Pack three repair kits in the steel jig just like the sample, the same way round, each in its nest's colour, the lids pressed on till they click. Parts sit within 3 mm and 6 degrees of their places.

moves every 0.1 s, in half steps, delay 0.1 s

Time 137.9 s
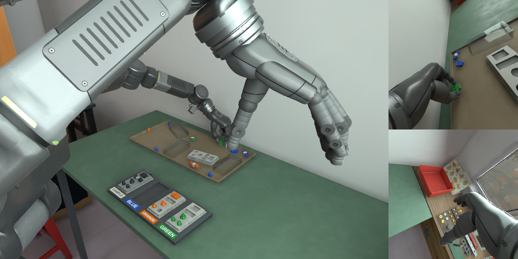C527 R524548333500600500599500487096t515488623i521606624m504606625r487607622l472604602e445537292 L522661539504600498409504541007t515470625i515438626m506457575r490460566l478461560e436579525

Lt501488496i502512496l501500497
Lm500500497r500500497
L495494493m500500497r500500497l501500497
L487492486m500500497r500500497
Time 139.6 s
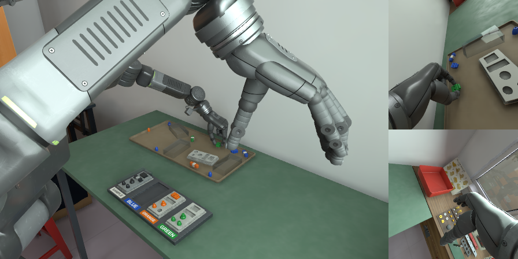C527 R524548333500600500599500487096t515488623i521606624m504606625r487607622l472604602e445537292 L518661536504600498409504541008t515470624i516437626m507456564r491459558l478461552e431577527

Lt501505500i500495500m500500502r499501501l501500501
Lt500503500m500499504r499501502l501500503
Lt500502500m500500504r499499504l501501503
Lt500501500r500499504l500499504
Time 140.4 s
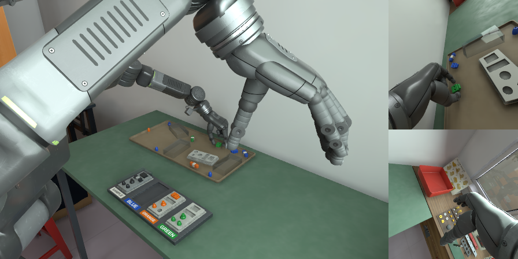C527 R524548333500600500599500487096t515488623i521606624m504606625r487607622l472604602e445537292 L518661536504600498409504541015t515474624i516432626m507456570r490459563l479461558e431577527

L498468498m499500502r500500502l500500501
L500460498m500500502
L498462498i499500500m500500502r500501501
L498474498m500500502
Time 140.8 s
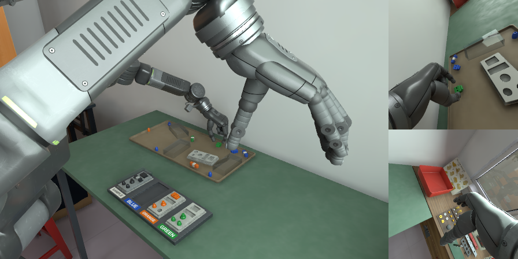C527 R524548333500600500599500487096t515488623i521606624m504606625r487607622l472604602e445537292 L518656535504600498409504541015t515475624i516432626m506456572r490459565l479461559e429575528

hold
hold
hold
L498498498500494500500t500504500i500496500
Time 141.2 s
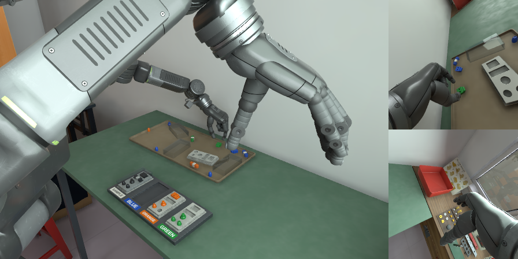C527 R524548333500600500599500487096t515488623i521606624m504606625r487607622l472604602e445537292 L518653535504600498409504541015t515475624i515432626m506456574r490460566l479461559e428574528

L498496498500484500500
L498496500500466500500
L498496498500452500500
L498496498502448500500
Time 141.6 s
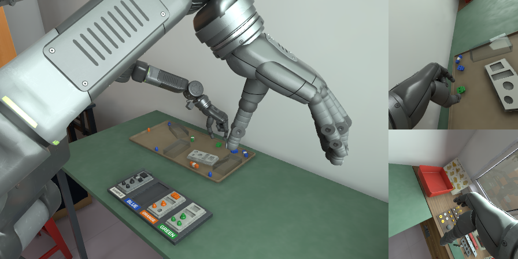C527 R524548333500600500599500487096t515488623i521606624m504606625r487607622l472604602e445537292 L518653536504600499403504526021t515478624i515428626m506456574r490460566l479461559e426573529

L497496496502450500500
L499496496500454498500
L500496498500454498500
L498498498500452500500
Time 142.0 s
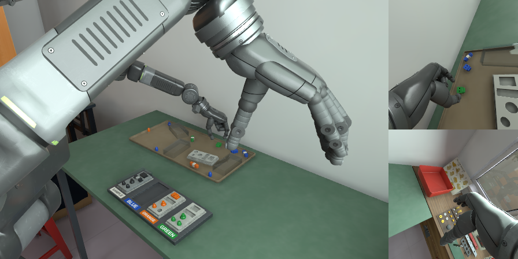C527 R524548333500600500599500487096t515488623i521606624m504606625r487607622l472604602e445537292 L518653535504600500400504493021t515478624i515428626m506456574r490460566l479461559e422572530

L500496498500448500500
L500496498500442500500
L500496500500434500500
L500496500502428498500
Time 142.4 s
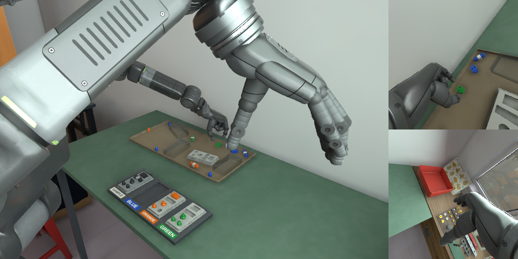C527 R524548333500600500599500487096t515488623i521606624m504606625r487607622l472604602e445537292 L518653535503600501410503457021t515478624i515428626m506456574r490460566l479461559e422572530

L500496500502426498500
L500498498502432500500e548502484
L500498498500440500500
L500498498500454500500
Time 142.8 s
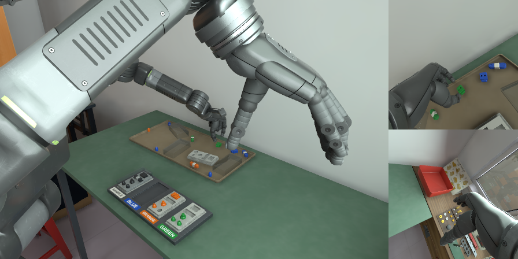C527 R524548333500600499599500487096t515488623i521606624m504606625r487607622l472604602e445537292 L518653536503600504440505420021t515478624i515428626m506456574r490460566l479461559e429573528

L498502498500468502500
L498502500500480502500
L498504498500490500500
hold
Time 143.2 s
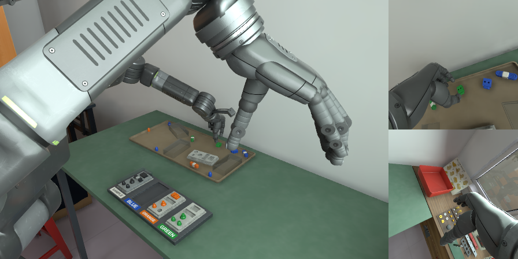C527 R524548333500600500599500487096t515488623i521606624m504606625r487607622l472604602e445537292 L518654536502600504458504409021t515478624i515428626m506456574r490460566l479461559e436573526

L498500498
hold
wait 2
L498510498500502500500
L498522498
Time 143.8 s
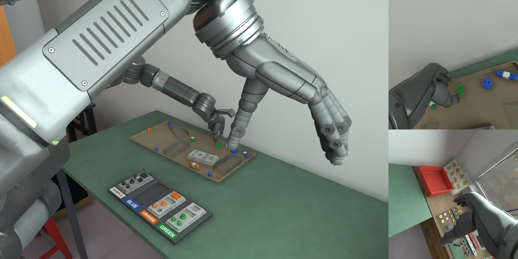C527 R524548333500600500599500487096t515488623i521606624m504606625r487607622l472604602e445537292 L518655536502600504458504409021t515478624i515428626m506456574r490460566l479461559e436574525

L498528498500502500500
L500522498
L498512500
hold
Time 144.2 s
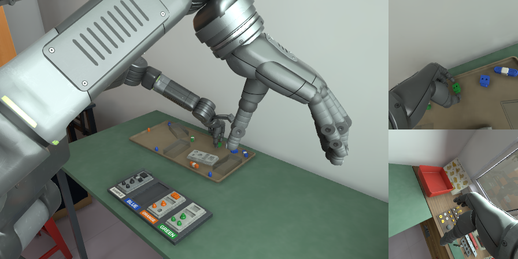C527 R524548333500600500599500487096t515488623i521606624m504606625r487607622l472604602e445537292 L518660535502600504457504410021t515478624i515428626m506456574r490460566l479461559e438575524

L498498498
hold
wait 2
Lt500497500i500504499
Lt500492500i500510500
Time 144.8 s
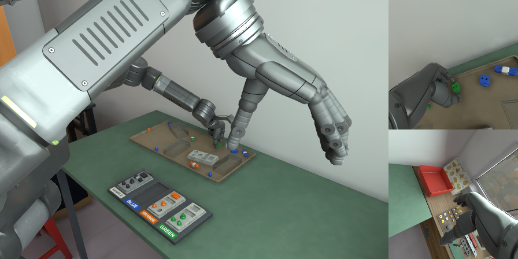C527 R524548333500600500599500487096t515488623i521606624m504606625r487607622l472604602e445537292 L518661536502600504457504410021t515478624i515428626m506456574r490460566l479461559e438576524

Lt500496500i500505500
Lt500495499i500505499m500500499r500500499l500500499
Lt500491498i501509497m500500497r500500497l501500497
Lt501489497i502511497
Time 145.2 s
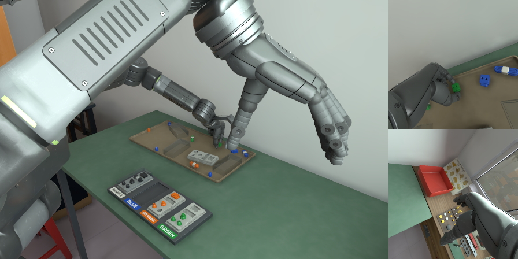C527 R524548333500600500599500487096t515488623i521606624m504606625r487607622l472604602e445537292 L518661536502600504457504410013t515473624i515434625m506456573r490460565l478461559e438576524

L498494498m500500497r500500497l501499497
L498482498t501489498m500500497r500500497l501499497
L498464498500502500500t501490498m500500497r500500497
L497436492500512500500m500500497r500500497l500500498
